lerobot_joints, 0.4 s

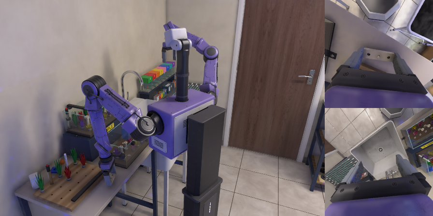R joints 160 37 39 68 77 145 137, 474 -347 537, 0 0 -100, 0 100 0, 94. L joints 136 19 -15 137 -40 -3 58, 277 320 18, -8 -7 -99, -65 76 0, 83. Torso joints 786. Base. Camera -699 858 929, 66 -63 -41, -70 -72 -1
{"right_j1.pos": 160.0, "right_j2.pos": 36.9, "right_j3.pos": 39.0, "right_j4.pos": 67.8, "right_j5.pos": 77.4, "right_j6.pos": 145.3, "right_j7.pos": 136.8, "right_grip.pos": 100, "left_j1.pos": 136.5, "left_j2.pos": 19.3, "left_j3.pos": -14.6, "left_j4.pos": 137.1, "left_j5.pos": -39.9, "left_j6.pos": -2.7, "left_j7.pos": 58.4, "left_grip.pos": 88, "t1.pos": 786.4, "forward.pos": 0.0, "left.pos": 0.0, "turn_left.pos": 0.0}

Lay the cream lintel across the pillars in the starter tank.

{"right_j1.pos": 159.9, "right_j2.pos": 36.8, "right_j3.pos": 38.9, "right_j4.pos": 67.5, "right_j5.pos": 77.4, "right_j6.pos": 145.4, "right_j7.pos": 136.6, "right_grip.pos": 100, "left_j1.pos": 158.7, "left_j2.pos": 25.2, "left_j3.pos": -10.7, "left_j4.pos": 137.0, "left_j5.pos": -30.6, "left_j6.pos": -32.1, "left_j7.pos": 63.4, "left_grip.pos": 84, "t1.pos": 785.9, "forward.pos": 0.0, "left.pos": 0.0, "turn_left.pos": 0.0}
